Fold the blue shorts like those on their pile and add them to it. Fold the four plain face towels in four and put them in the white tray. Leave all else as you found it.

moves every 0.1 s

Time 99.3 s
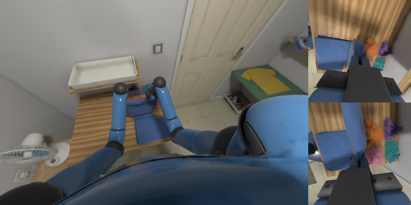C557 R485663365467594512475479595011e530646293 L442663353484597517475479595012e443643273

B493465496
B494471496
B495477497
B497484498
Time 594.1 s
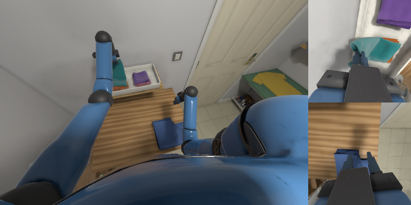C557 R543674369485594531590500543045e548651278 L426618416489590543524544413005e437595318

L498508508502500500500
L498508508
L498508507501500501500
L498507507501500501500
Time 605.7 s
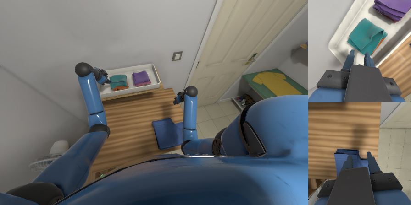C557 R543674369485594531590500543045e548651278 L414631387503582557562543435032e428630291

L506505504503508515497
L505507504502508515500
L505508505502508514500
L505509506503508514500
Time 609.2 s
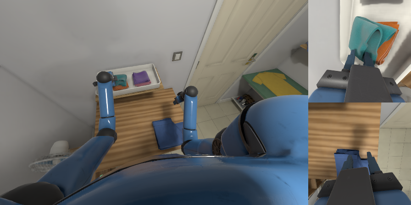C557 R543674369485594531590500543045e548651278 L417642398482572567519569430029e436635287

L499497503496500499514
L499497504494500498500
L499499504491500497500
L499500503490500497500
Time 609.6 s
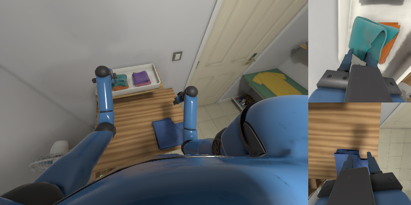C557 R543674369485594531590500543045e548651278 L417642400484578560521562424043e435630293

L500501501490500498500
L500502499490500498500
L500502499489500497497
L500502500489500497500
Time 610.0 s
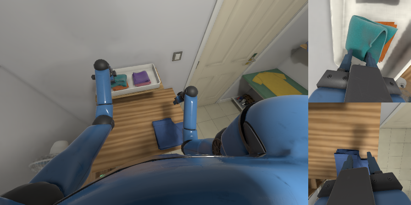C557 R543674369485594531590500543045e548651278 L417643400488589545523547415043e434623300

L500502500490500497495
L500502499490500497500
L500502499491500498500
L500501500493500498500
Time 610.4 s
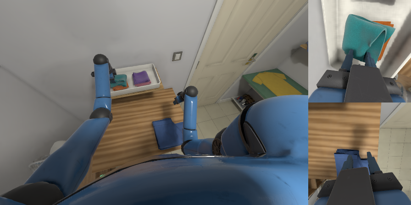C557 R543674369486594531590500543045e548651278 L417644400492594532525533409038e433615306

L500501499495500499500
L500500499497500500500
hold
hold
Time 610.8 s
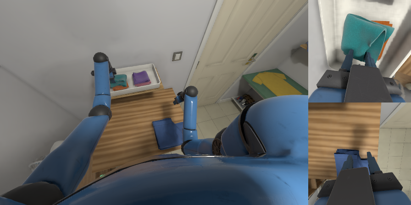C557 R543674369485594531590500543045e548651278 L417644400492596528525529408038e432612308

hold
L500501500495500498497
L500502500491500497495
L500502499491500498500
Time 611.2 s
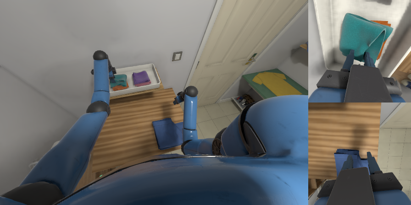C557 R543674369485594531590500543045e548651278 L417645400495598520526521406033e431608311

L501502498493500498495
L501501497496500499500
L501500496497500499495
L501500496
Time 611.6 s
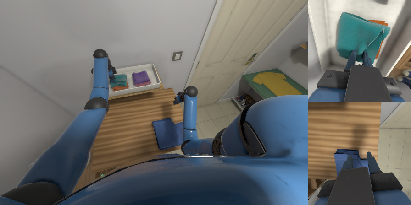C557 R543674369485594531590500543045e548651278 L417645398497599513526514404023e431603313

L501500496500500500495
L501500496
L501500497500500500495
L501500497
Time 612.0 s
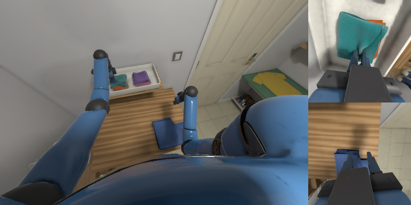C557 R543674369485594531590500543045e548651278 L418646397497599514526514404013e431605312

L501500497500500500496
L501500497
L500500497500500500497
hold
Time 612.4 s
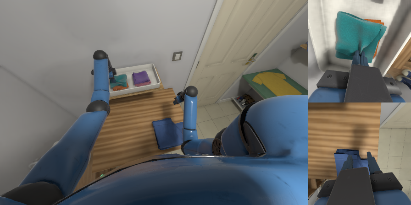C557 R543674369485594531590500543045e548651278 L418646396497599514526514404005e431607311

hold
L500499500500500500497
hold
hold
L500500500500500500505
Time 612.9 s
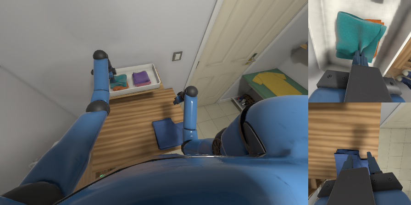C557 R543674369485594531590500543045e548651278 L418645396497599514526514404004e431607311

hold
hold
hold
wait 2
L500496499501500501500
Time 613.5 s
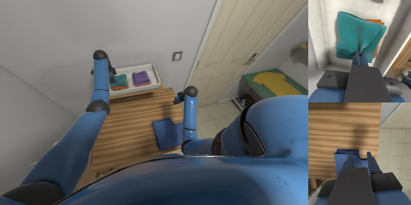C557 R543674369485594531590500543045e548651278 L418646396497599514526514404004e431607311

L501492499502500501500
L501489499503500501500
L500486499504500501500
L500482499505500501500
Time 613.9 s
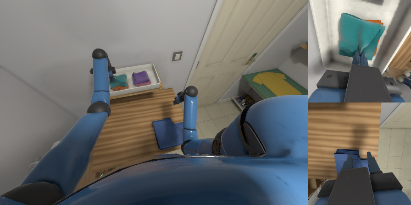C557 R543674369485594531590500543045e548651278 L418641396495598518526519405004e432609310

L501479500506500501500
L501478499507500502500
L501476499508500502500
L502475500510500502500
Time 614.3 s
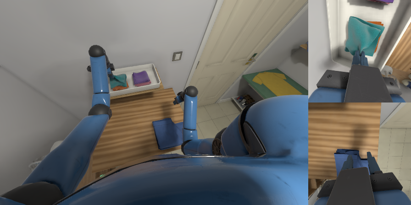C557 R543674369485594531590500543045e548651278 L418631396492596529525530408004e432612309

L502475500510500503500
L501477499510500503500
L501477499510500503500
L502479499510500503500
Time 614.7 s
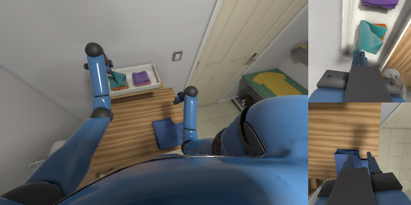C557 R543674369485594531590500543045e548651278 L419621395488589543523545414004e434615306

L502479500510500502500
L502478500510500502500
L502478499510500503500
L501477499510500503500
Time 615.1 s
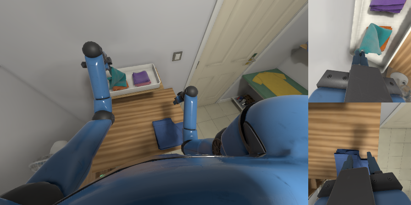C557 R543674369485594531590500543045e548651278 L420611395485581556521558421004e435618304

L501476499511500503500
L502476499511500503500
L502476499510500502500
L502475499510500502500
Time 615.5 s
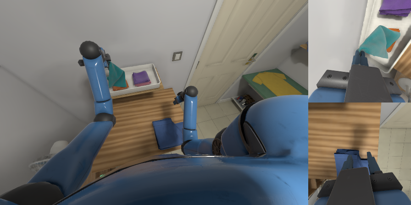C557 R543674369485594531590500543045e548651278 L420601395482571568519571432004e436619303

L502474499510500503500
L502474499510500503500
L502473498511500503500
L501472498511500503500
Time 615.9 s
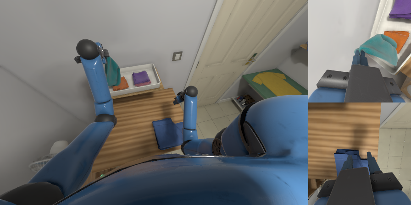C557 R543674369485594531590500543045e548651278 L421589394479558578515581443004e437620303

L501472497510500502500
L502471497510500502500
L502471497510500502500
L502472496509500503500
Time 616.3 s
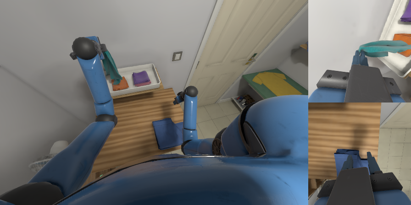C557 R543674369485594531590500543045e548651278 L422577393477545586512589456004e438619304

L502473495509500503500
L502475496508500502500
L501477496507500501500
L501480496506500501500
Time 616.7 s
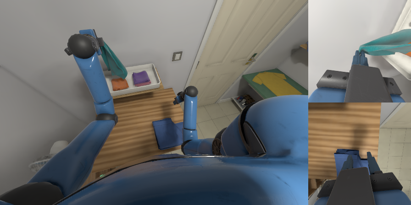C557 R543674369485594531590500543045e548651278 L423566391476534591509594467004e439618305

L501483497505500502500
L501487498504500501500
L501491498503500501500
L500495499502500501500
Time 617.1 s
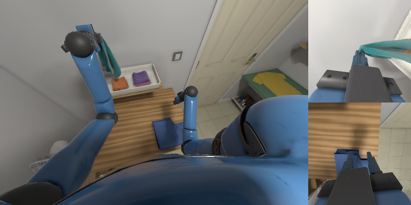C557 R543674369485594531590500543045e548651278 L423560390475528593507596473004e439617305

hold
hold
hold
hold
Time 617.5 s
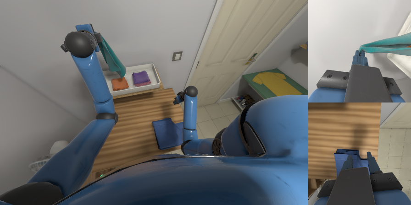C557 R543674369485594531590500543045e548651278 L423559390475527593507596474004e439617305

hold
hold
hold
hold
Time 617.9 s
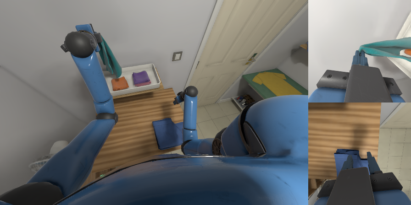C557 R543674369485594531590500543045e548651278 L423559390475527593507596473004e439617305

hold
hold
hold
hold
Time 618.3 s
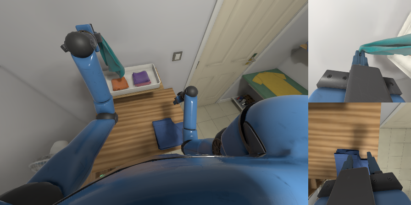C557 R543674369485594531590500543045e548651278 L423559390475527593507596473004e439617305

hold
hold
hold
hold
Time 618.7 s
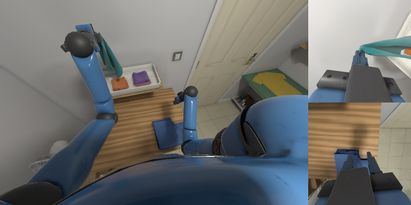C557 R543674369485594531590500543045e548651278 L423559390475527593507596473004e439617305

hold
hold
hold
hold
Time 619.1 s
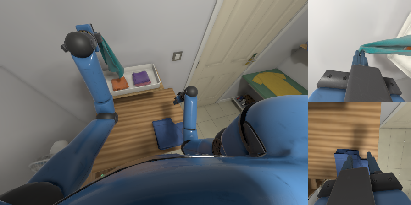C557 R543674369485594531590500543045e548651278 L423559390475527593507596473004e439617305

hold
hold
hold
hold
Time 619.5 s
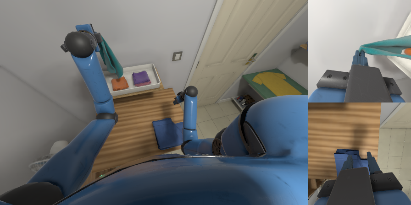C557 R543674369485594531590500543045e548651278 L423559390475527593507596473004e439617305

hold
hold
hold
hold
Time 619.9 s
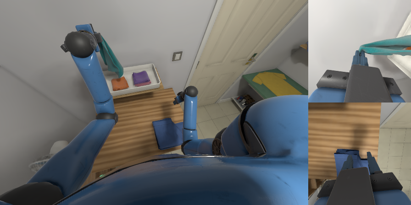C557 R543674369485594531590500543045e548651278 L423559390475527593507596473004e439617305

hold
hold
hold
hold
